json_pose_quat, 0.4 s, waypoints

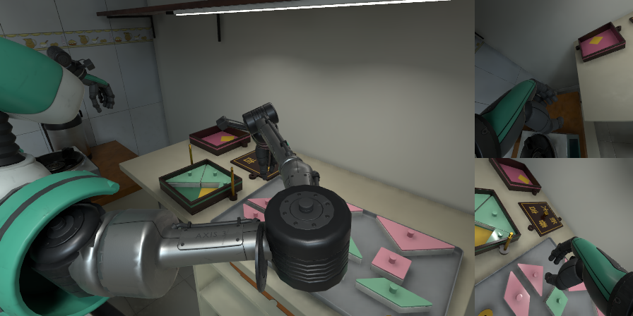R 559 -247 137, 1 -1 -100, 98 19 1, 25, tips 15 27 125, 23 67 126, 6 67 125, -10 41 66, -22 39 59. L 533 425 244, 1 -1 -100, -99 -16 -1, 36, tips 15 -22 125, 21 -72 126, 4 -73 125, -12 -73 122, -27 -75 109. Base. Camera -50 -548 529, 75 49 -46, 53 -85 -3
{"right": {"position": [0.559, -0.247, 0.137], "rotation": [0.007, 0.637, 0.771, 0.000], "gripper": 0.025, "thumb": [0.015, 0.027, 0.125], "index": [0.023, 0.067, 0.126], "middle": [0.006, 0.067, 0.125], "ring": [-0.010, 0.041, 0.066], "little": [-0.022, 0.039, 0.059]}, "left": {"position": [0.533, 0.425, 0.244], "rotation": [0.000, 0.763, -0.646, 0.006], "gripper": 0.036, "thumb": [0.015, -0.022, 0.125], "index": [0.021, -0.072, 0.126], "middle": [0.004, -0.073, 0.125], "ring": [-0.012, -0.073, 0.122], "little": [-0.027, -0.075, 0.109]}, "base": [0.000, 0.000, 0.000]}

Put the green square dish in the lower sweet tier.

{"right": {"position": [0.547, -0.368, 0.066], "rotation": [0.000, 0.689, 0.725, -0.002], "index": [0.023, 0.067, 0.125], "little": [-0.022, 0.039, 0.060]}, "left": {"thumb": [0.015, -0.022, 0.124]}}
